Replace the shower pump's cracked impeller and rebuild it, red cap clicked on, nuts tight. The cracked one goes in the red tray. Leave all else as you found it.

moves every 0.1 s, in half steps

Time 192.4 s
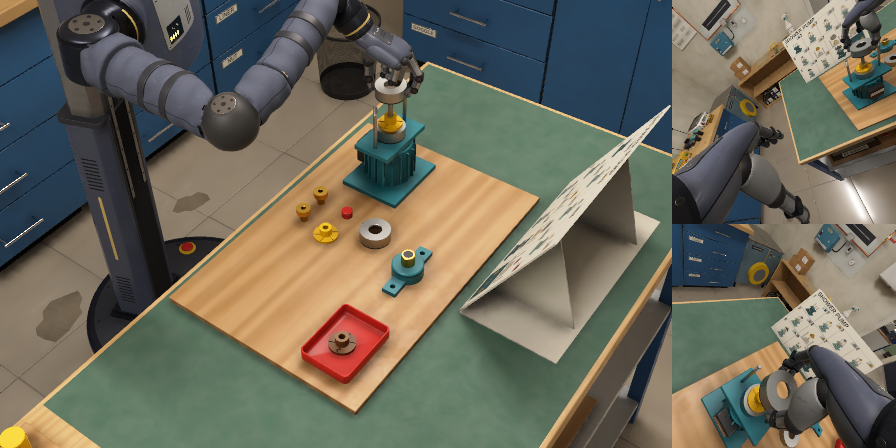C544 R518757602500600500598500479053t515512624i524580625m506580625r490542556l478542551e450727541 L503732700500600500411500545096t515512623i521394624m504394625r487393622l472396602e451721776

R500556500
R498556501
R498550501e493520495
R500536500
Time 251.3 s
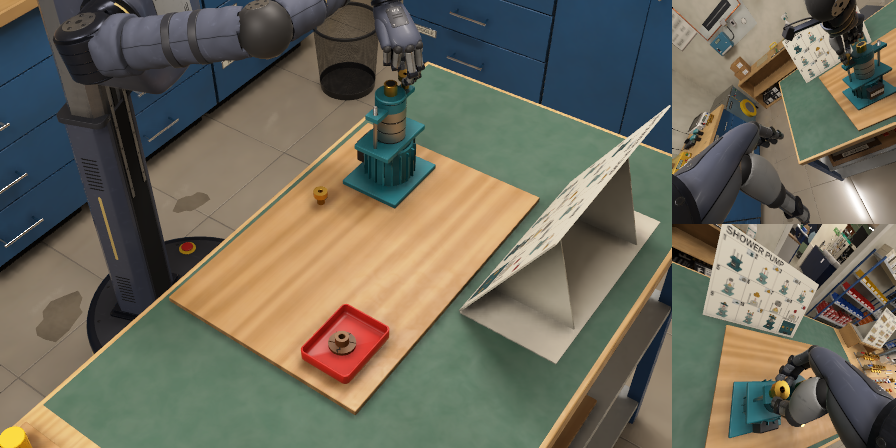C544 R525755612501600500528500404019t515529624i523563625m506564625r490542556l478542551e465704577 L503732700500600500411500545096t515512623i521394624m504394625r487393622l472396602e450720776

R498498501499548503500t500499500i500501500m500501500r500499500
R497500499501490502500t500498500i500502500m500501500r500499500
R497500499500430500500t500497500i500503500m500502500e484480438
R497498499500398500500
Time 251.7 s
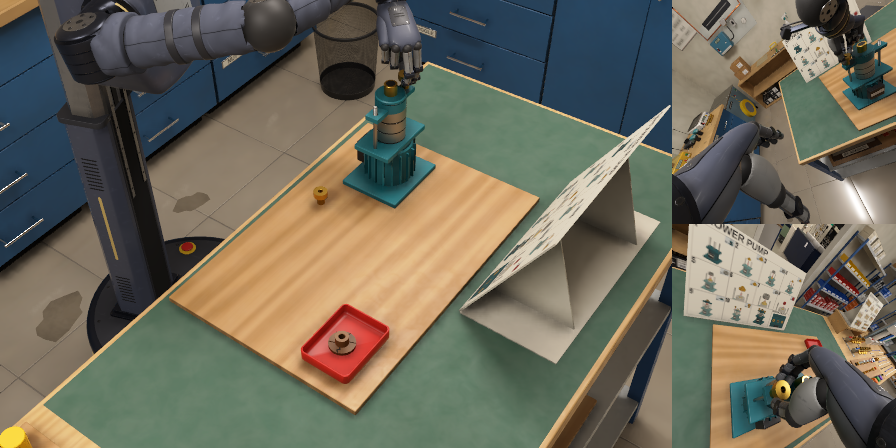C544 R526755613500600500532500405024t515527624i524566625m506567625r490542556l478542551e464704576 L503732700500600500411500545096t515512623i521394624m504394625r487393622l472396602e450721776

R497498499500390500500i500501500e469486404
R499500498503388501500r500500502l500499501
R499500498503388501500e459508402
R500500500502390499500t500499500i500501500m500501500r500499504l501497503
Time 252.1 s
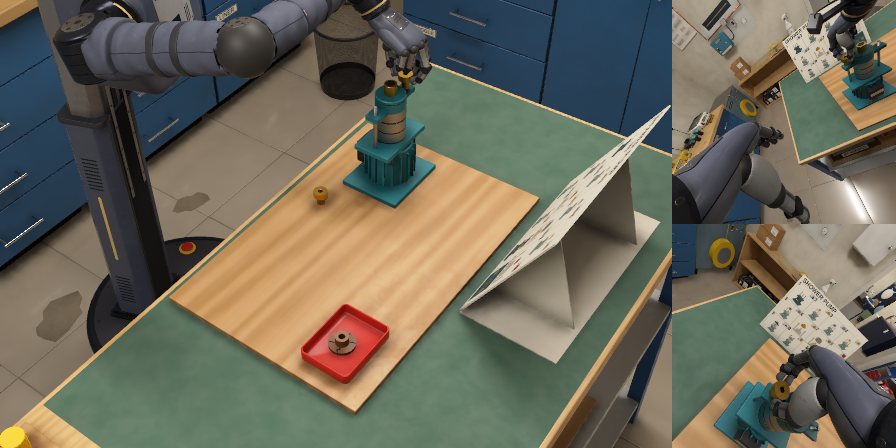C544 R525755612499600500592501460026t514526624i524567625m506568625r490542558l478541551e457703555 L503732700500600500411500545096t515512623i521394624m504394625r487393622l472396602e450721776

R500498500502390499500r500499504l501499505
R499500498502398499500i500502500l500499503e468524442
R501500497502408499500r500500502l500500502
R502498499502414499500r500500502l500500502
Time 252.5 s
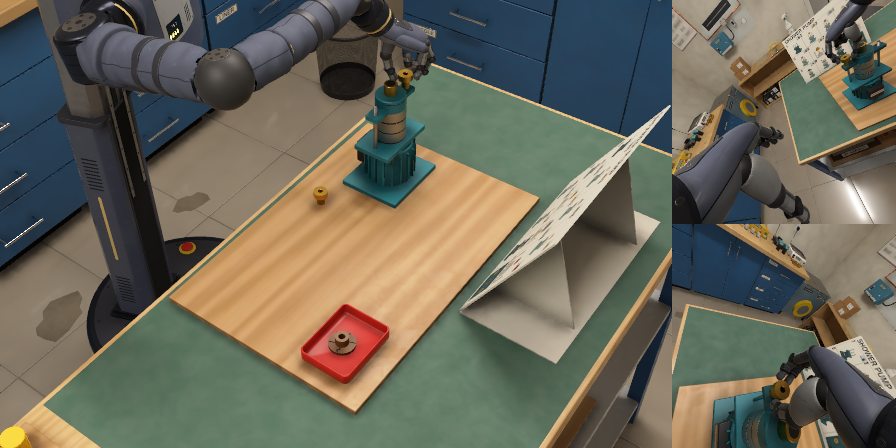C544 R525755612500600499593500536028t514525624i524568625m506568625r490541562l478539555e450708542 L503732700500600500411500545096t515512623i521394624m504394625r487393622l472396602e450720776

R502500499503416501500
R502500499503416501500r500500502
R503500501500412500500r500500502l500500502e524562526
R502500499500406500500r500500502e537572551
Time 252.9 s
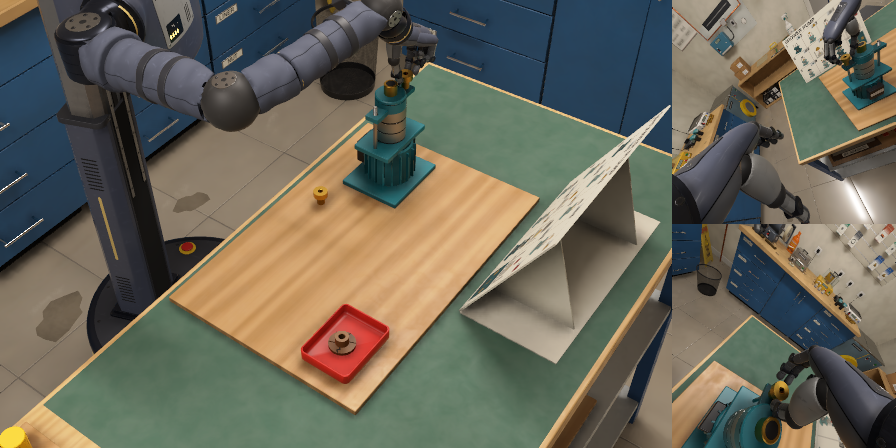C544 R525755612500600499553500585029t514525624i524569625m506569625r490541564l478539558e453719544 L503732700500600500411500545096t515512623i521394624m504394625r487393622l472396602e450720776

R500502500500412500500t501504500i500497500m500495500r500499502l501500502
R500502500502440499500
R500500500500486500500t500504500i500497500m500495500
R497500499498544501500t500499500i500497500
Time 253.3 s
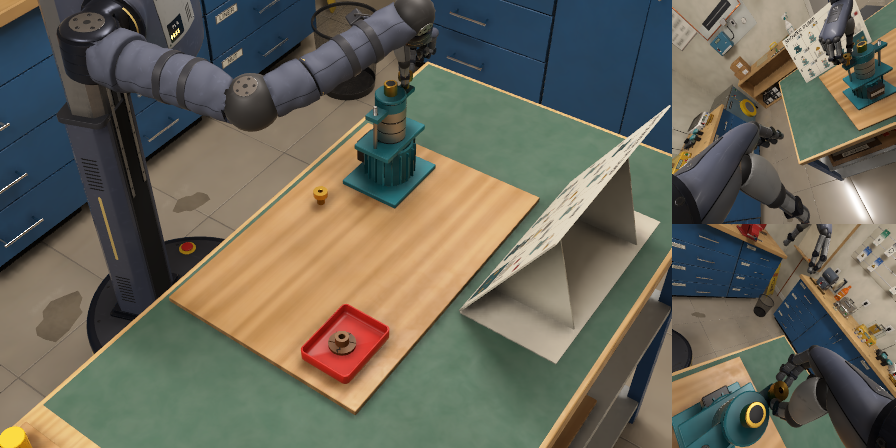C544 R525755613500600500514500599023t515527624i524566625m506564625r490540566l479539560e458725552 L503732701500600500411500545096t515512623i521394624m504394625r487393622l472396602e450721776

R497500499497584499500i500497500
R497500499500594500500t501504499i500501500
R500500500502594499500t501511497i499498499m500495498r500501498l500500498
R500500500500592500500t501517496i499495499m500491497r500500497
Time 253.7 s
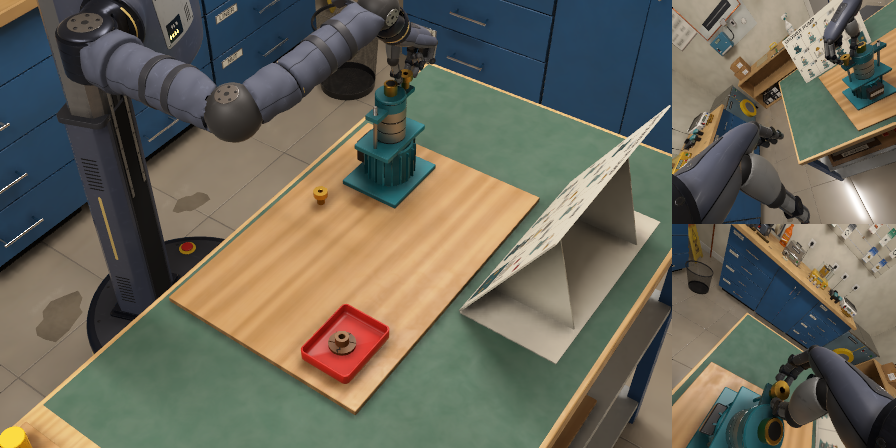C544 R525755612499600500572501569022t515528624i523565625m506565626r490540566l479539559e452722542 L503732700500600500411500545096t515512623i521394624m504394625r487393622l472396602e450721776

R500500500499592498500t501516496i499494499m499490496l500500497
R500500500499596498500m499490496r500500497
R500500500500602500500t501515496r500500497l501501498
R501500502500608500500i499494498m500489496r500500497l501501498
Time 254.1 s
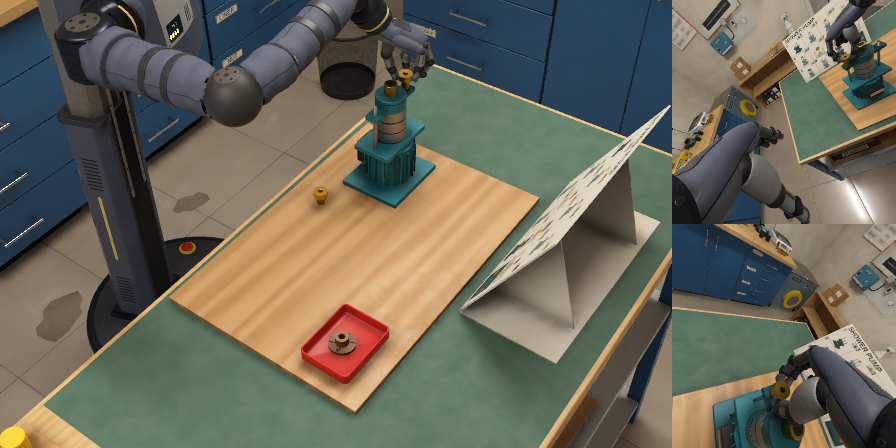C544 R525755612500600500600500504019t515530624i523564625m506564626r491540562l479540556e453716546 L503732700500600500411500545096t515512623i521394624m504394625r487393622l472396602e450721776

R500500500500610500500r500500497l500501498
R500500500500612500500
R500500500500612500500r500501497l500500498e540478596
R498500501499610503500e528448603
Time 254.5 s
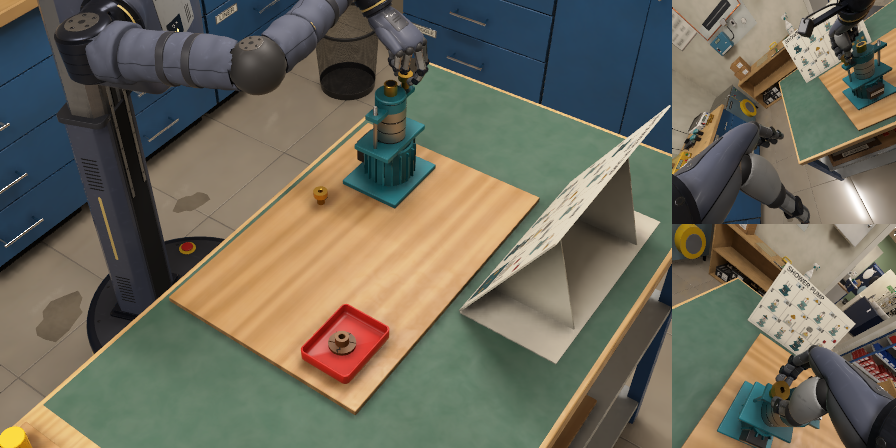C544 R525755612500600501570500429020t515529624i523563625m507564626r491540559l479541554e462712563 L503732700500600500411500545096t515512623i521394624m504394625r487393622l472396602e450720776

R498500501499610503500m499490496l500501498e520444609
R498498501498598501500t500509498i500497499m499494498l500500499
R498498501500562500500t500502500i500499500m500499500r500500501l500500501
R498500501500512500500t500499500i500501500m501501500
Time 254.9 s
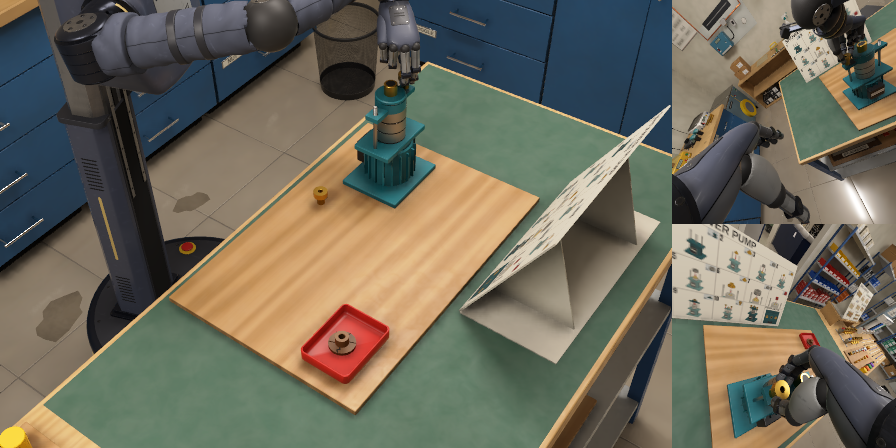C544 R525755612500600500510500400021t515529624i524564625m506565626r491541557l478541552e466706581 L503732701500600500411500545096t515512623i521394624m504394625r487393622l472396602e450721776

R497500499500452500500t500497500i500502500m501502500e489480461
R499500498502408499500t500496500i500503500m500502500e474456423
R497500499502390499500
R497500499500388500500t500499500i500501500m500502500
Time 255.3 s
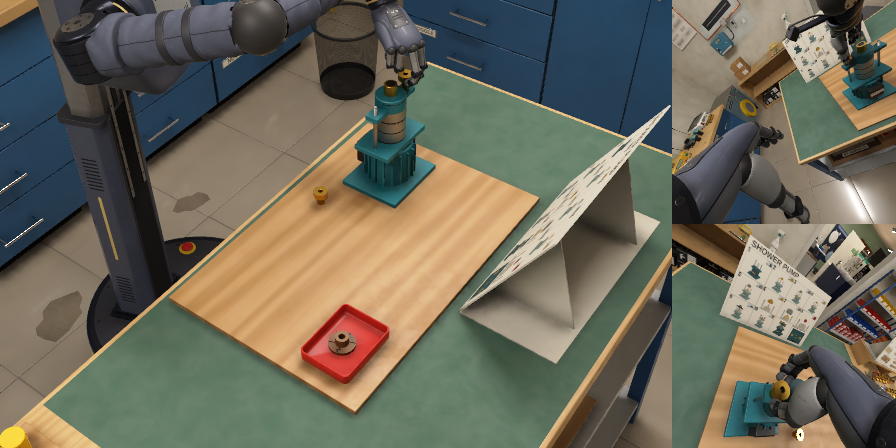C544 R525755613500600500561500421027t515525624i524567625m507568626r491541558l478541553e461701568 L503732701500600500411500545096t515512623i521394624m504394625r487393622l472396602e450721776

R500498500500390500500m500502499r500500502l500500502
R502500499503390501500
R500500500503388501500i500501500
R499498498502392499500r499500502l500500502e464532431
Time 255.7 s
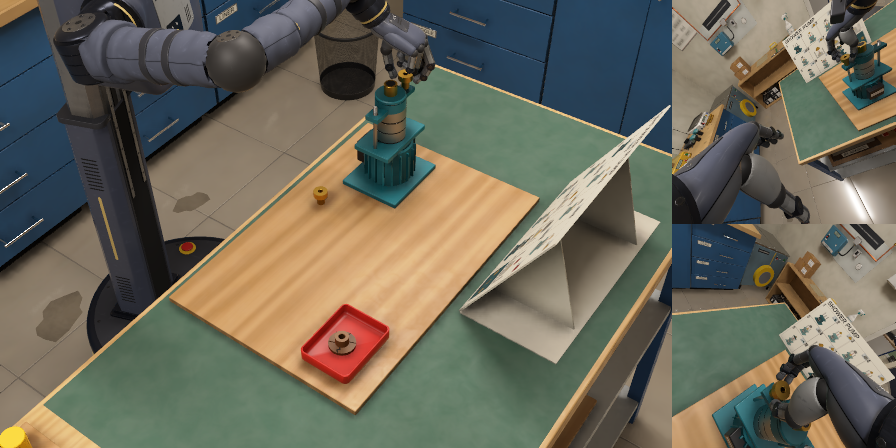C544 R525756613499600500600501492029t515525624i524567625m507569625r491541560l478541555e453705549 L503732700500600500411500545096t515512623i521394624m504394625r487393622l472396602e450721776

R499498498501402497500
R502498499504408498500m500499500r500500502
R502500499503412501500r500500502l500500502
R502500499502416499500r500500502
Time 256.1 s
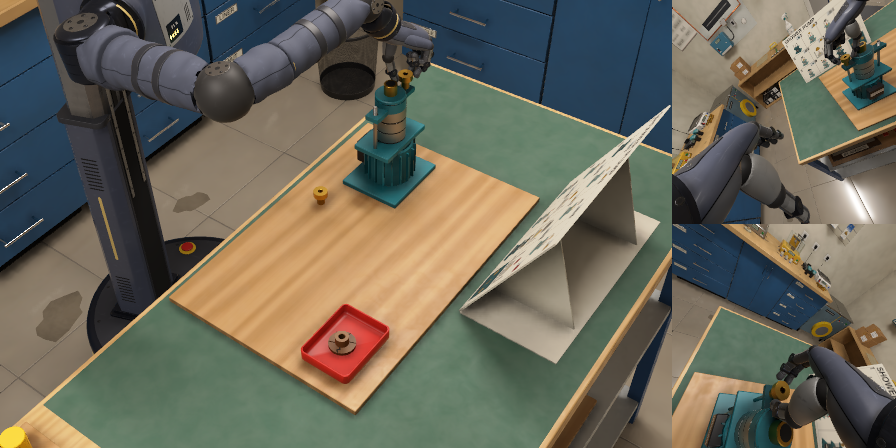C544 R525755612499600499580501559029t515525624i524568625m507569625r490541563l478541557e450713541 L503732700500600500411500545096t515512623i521394624m504394625r487393622l472396602e450721776

R503500501502414499500r500500502e522556520
R503498501502408499500r500500502l500499501e534574545 Le500502500
R500500500500406500500t500504500i500497500m500496500r500500502l501498501
R499504498500432500500t499500500i500496500m500495500
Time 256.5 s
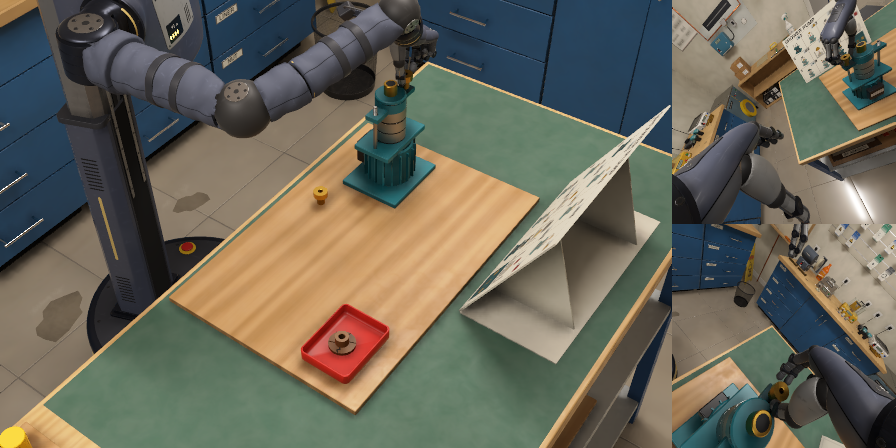C544 R525755612500600500526500597027t515526624i524568625m507568625r490541565l478540559e456725549 L503732700500600500411500545096t515512623i521394624m504394625r487393622l472396602e450721776

R500500500500462500500t500499500m500495500
R498500501500484500500t500501500m500499500
Rt501508499m500498499r500500499
Rt501512498i500498499m499496498r500500497l501500497
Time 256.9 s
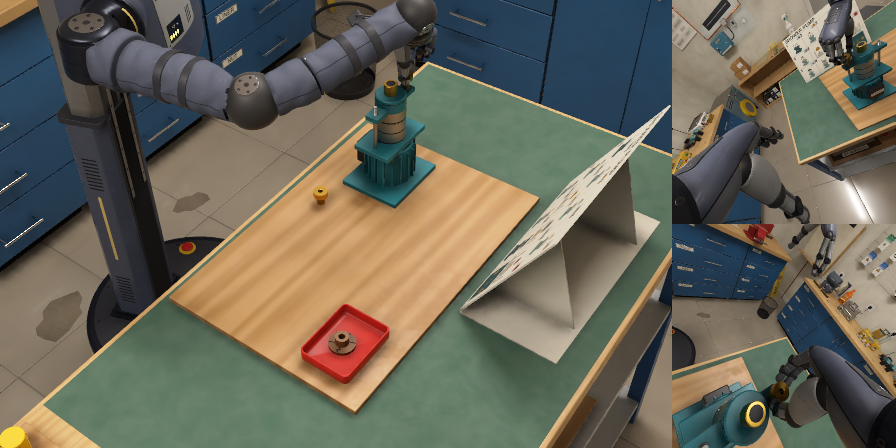C544 R525755613500600500508500600023t515526624i524564625m507564625r490541566l479539559e459726554 L503732700500600500411500545096t515512623i521394624m504394625r487393622l472396602e450721776

Rt501508498m499496498
R500500500500506500500t501508498i500497499m500495498r500500497
R500498500500542500500t501509498i499496499m500494498r500500497l500500497
R500498500498580501500t501512497i499495499m500494498
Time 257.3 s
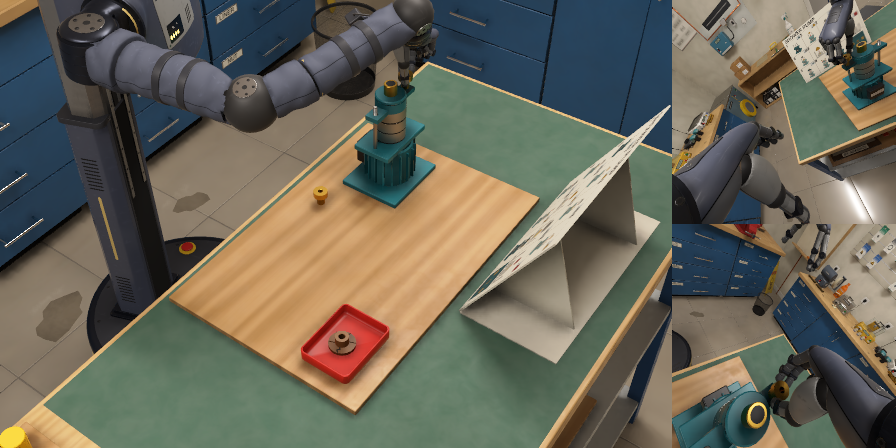C544 R525756612500600500522500598021t515528624i524564625m506563625r490540562l479539556e457726550 L503732700500600500411500545096t515512623i521394624m504394625r487393622l472396602e450721776

R498500501500594500500t501513497r500500497l500501498
R498500501501594497500t502515496i499494499m500494498r500501497l501501498
R498500501500592500500t503516496
R498500501500592500500t504516495i499493498m500493497r500501498l500501498e495476494
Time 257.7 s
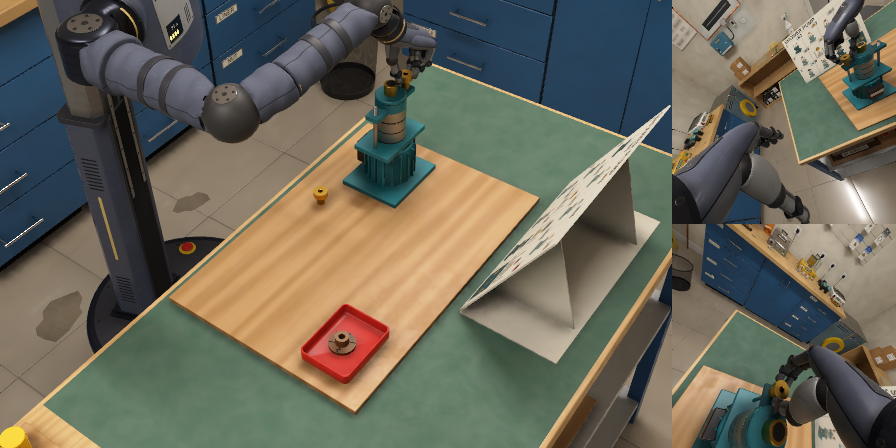C544 R525756612500600500580500560019t513529624i524564625m506563625r490541558l479540553e451722542 L503732700500600500411500545096t515512623i521394624m504394625r487393622l472396602e450721776

R499500503500594500500r499501498
R499500503500600500500
R499500503498606501500
R499500503498610501500r500501499l500501499
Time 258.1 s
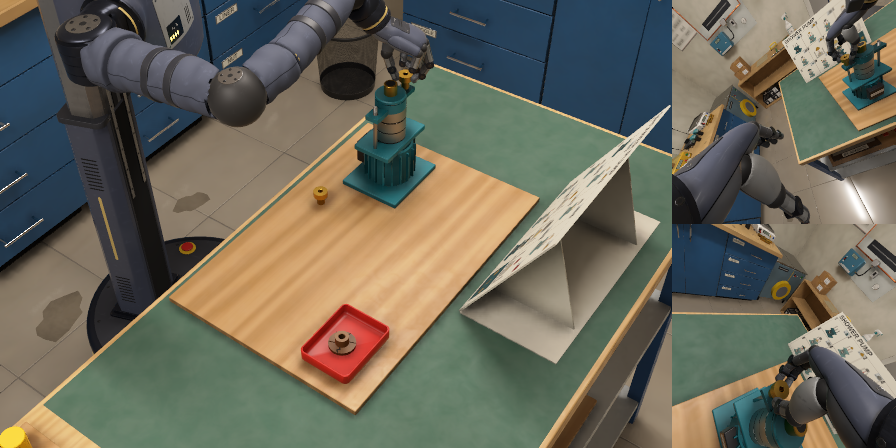C544 R525756612500600501600500490019t514529624i524564625m506563625r490542557l479541552e455717548 L503732700500600500411500545096t515512623i521394624m504394625r487393622l472396602e451721776

R500500504498612501500
R500500504498612501500e543472597
R499500503496610502500e533444604
R499500503496610502500e523434610
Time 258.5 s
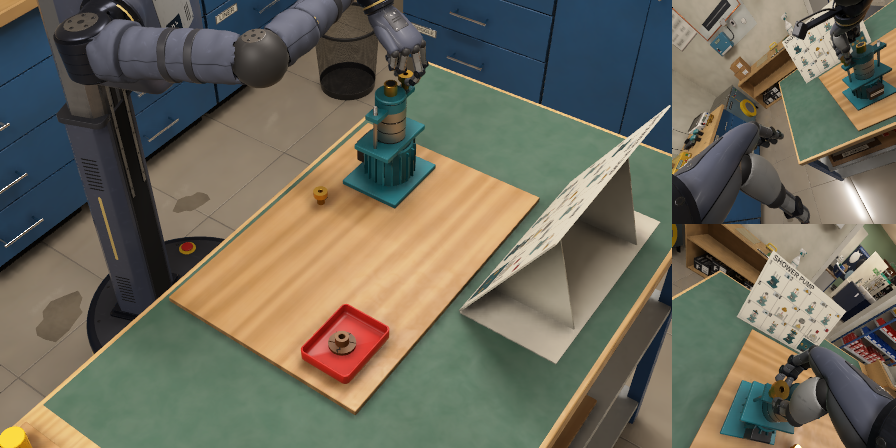C544 R525756612500600501560501420019t514529624i524564625m506563625r490542556l478542551e463710566 L503732700500600500411500545096t515512623i521394624m504394625r487393622l472396602e450720776

R501498502498606501500t504512497i499494498m500494498e517464604
R501498502498576501500t501504499i500498499m500498499
R501498502499534503500t500499500i500501500m500501500
R500498500501470502500t500498500i500502500m500502500
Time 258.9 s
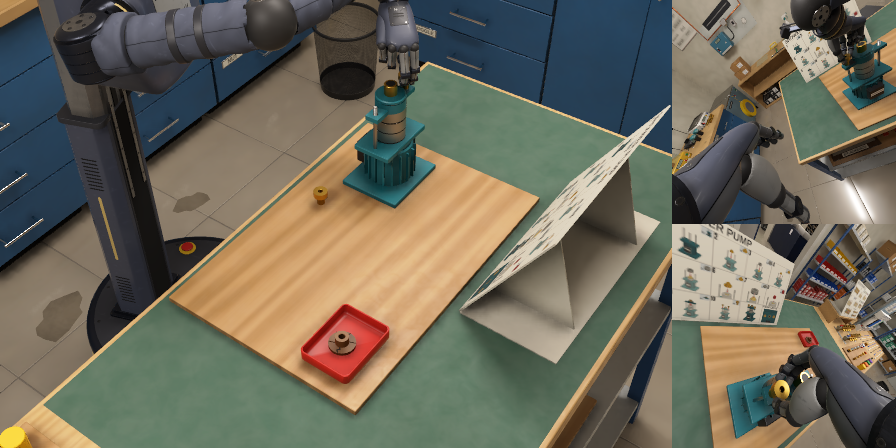C544 R525756612500600500509500400021t513528624i524565625m507564625r490542556l478542551e466706582 L503732700500600500411500545096t515512623i521394624m504394625r487393622l472396602e450721776

R500498500500416500500t501497500i500503500m500502500e479464432
R499500498500394500500e467456414
R497500499501390502500t500498500i500501500m500500499e467488405
R498500501501390502500m500501500r500500501l500500501
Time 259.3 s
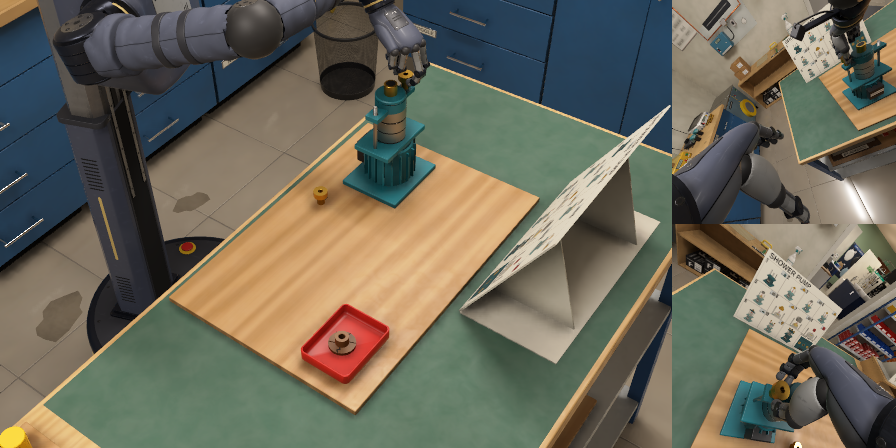C544 R525756613500600500572500431026t514526624i524568625m507566625r490542556l478542551e460701564 L503732701500600500411500545096t515512623i521394624m504394625r487393622l472396602e450721776

R500500500500390500500r500499502
R499500498502390499500m500501500e461524415
R499498498502392499500r500499502l500499501
R500498500502400499500t501500500i500501500m500501500l500499501
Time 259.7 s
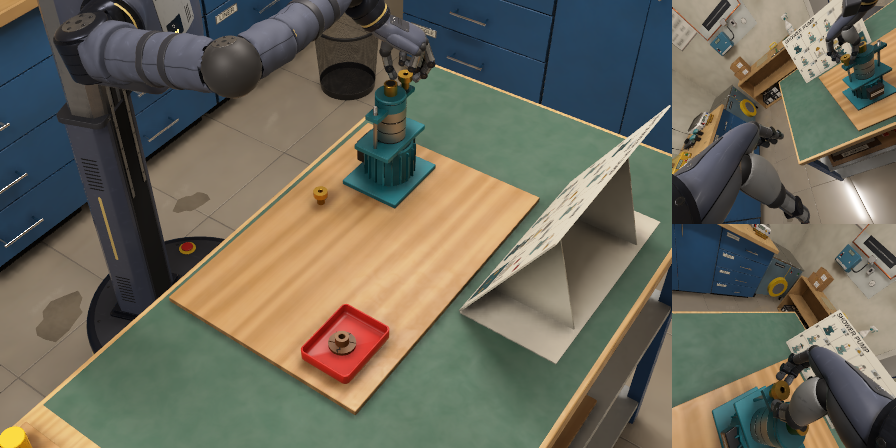C544 R525755613500600500600500507028t514525624i524567625m507568625r490541558l478541552e452706546 L503732700500600500411500545096t515512623i521394624m504394625r487393622l472396602e450720776

R502500499500408500500r500500502l501498503
R504500498501412502500r500500502l501499503
R504502498503414501500
R501500497502416499500r500500502l501498503
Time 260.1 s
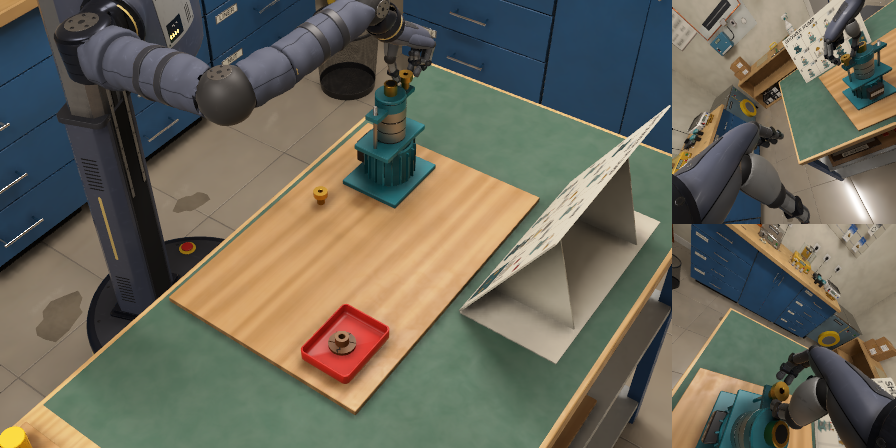C544 R525755613500600500573500568029t515525624i524568625m507568625r490541561l478540555e450715542 L503732700500600500411500545096t515512623i521394624m504394625r487393622l472396602e450720776

R500500500500410500500r500500502l501499503e531568534
R500500500500404500500m500499500r500499505l500500504e542568560
R500504500501422502500t500504500i500497500m500496500
R501502502500454500500
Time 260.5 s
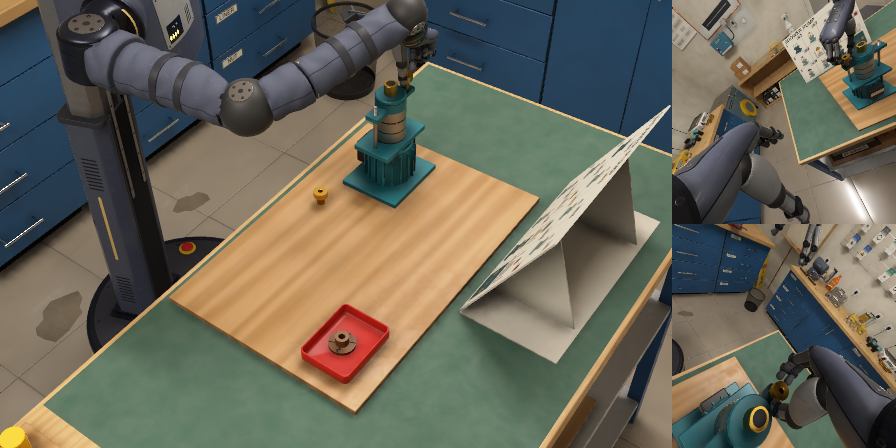C544 R525755612500600500518500598027t515526624i524568625m507567625r490540565l479539559e457726551 L503732700500600500411500545096t515512623i521394624m504394625r487393622l472396602e450721776

R498500501499508498500t500499500i500497500m500496500
R497500499498564501500t500499500i500497500m500497500
R498500496498592501500t500502500i499501500m500501500
R499500498500596500500t501507499i499500500m500498499r500500499l500500499
